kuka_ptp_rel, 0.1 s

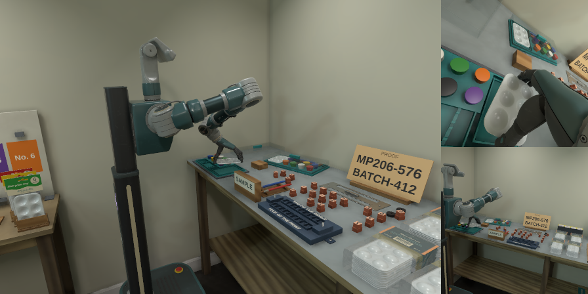R joints 108 15 -121 129 -123 81 -49, 413 21 57, -2 0 -100, 98 -19 -2, 96, tips 16 -21 118, 21 115 119, 4 114 121, -12 114 118, -28 105 102. Torso joints 628. Base. Camera -199 -1186 488, 42 87 -25, 90 -44 -4

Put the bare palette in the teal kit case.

PTP_REL {A1 0.18, A2 0.35, A3 -0.59, A4 1.06, A5 -1.56, A6 -1.08, A7 -1.59}
